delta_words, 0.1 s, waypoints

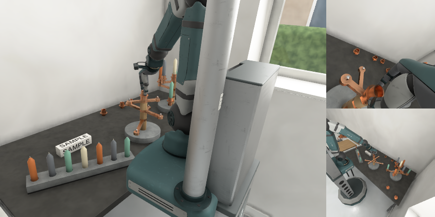R -65 349 983, 0 100 0, -36 0 93, 16, tips 16 27 124, 14 70 126, 6 45 70. Base. Camera 1342, 3 40 92, 100 -7 0

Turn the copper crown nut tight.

R away 1 ccw 1 close 3t483504500i517496500m500500499 B500500500
